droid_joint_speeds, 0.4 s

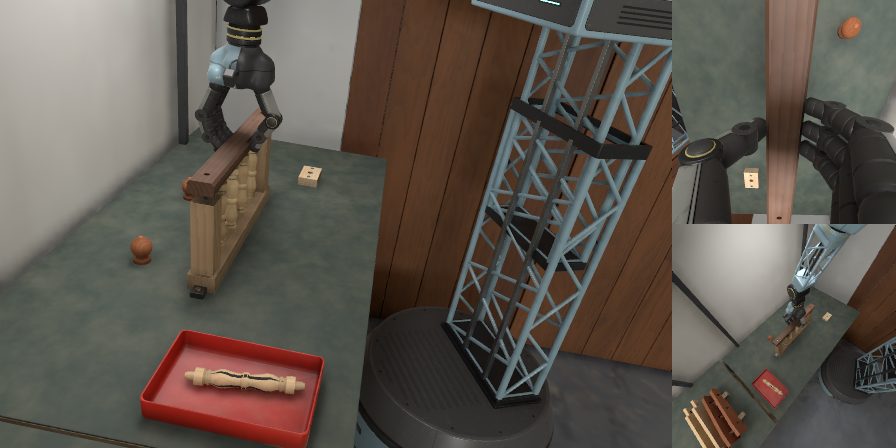R joints -17 57 -18 108 44 22 -13, 671 24 216, 1 -1 -100, 93 -38 1, 38, tips 0 -31 175, 30 30 178, 0 30 178, -30 30 178. Torso joints 809. Camera 772 954 571, -28 -83 -49, -96 25 13

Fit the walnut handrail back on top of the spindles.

[0.05, 0.08, 0.06, -0.04, 0.02, -0.06, -0.02, 0.85, 0.000, 0.000, 0.000, 0.000, 0.000, 0.000, 0.000, 0.000, 0.000, 0.000, 0.000, 0.000, 0.000]
